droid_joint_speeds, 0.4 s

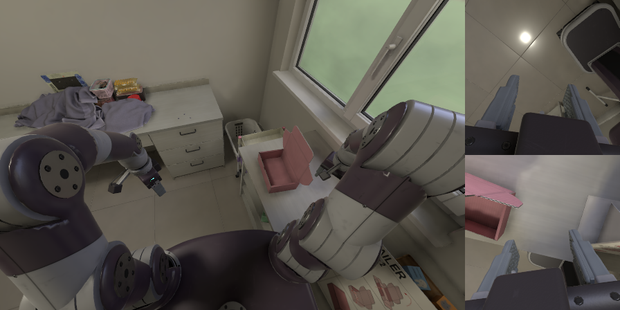R joints 46 -2 19 121 -1 36 12, 274 -411 296, 8 -9 -99, -83 -55 -1, 67. L joints 8 -6 25 118 0 44 -57, 338 227 294, 0 0 -100, -77 -64 0, 60. Torso joints 720. Base. Camera 16 -10 839, 61 -9 -78, -14 -99 0

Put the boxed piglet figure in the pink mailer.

[0.72, 0.61, 0.08, -0.50, -0.07, -0.12, 0.51, 0.29, 0.00, 0.00, 0.00, 0.00, 0.00, 0.00, 0.00, 0.37, 0.000, 0.000, 0.000, 0.000]
